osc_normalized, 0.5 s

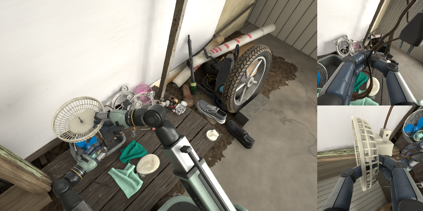R 638 -33 684, 70 55 -46, -35 -30 -89, 0, tips 0 7 138, 12 18 149, -12 18 149. L 649 -40 449, 27 -95 -15, -88 -30 37, 0, tips 0 -3 143, 12 1 146, -12 3 144. Camera 250 83 1340, 36 -43 -82, -68 -72 8

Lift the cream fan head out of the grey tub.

[0.000, 0.000, 0.000, 0.000, 0.000, 0.000, 1.00, 0.000, 0.000, 0.000, 0.000, 0.000, 0.000, 0.000, 0.000, 0.000, 0.000, 0.000, 0.000, 0.000, 0.000, 0.000, 1.00, 0.000, 0.000, 0.000, 0.000, 0.000, 0.000, 0.000, 0.000, 0.000]
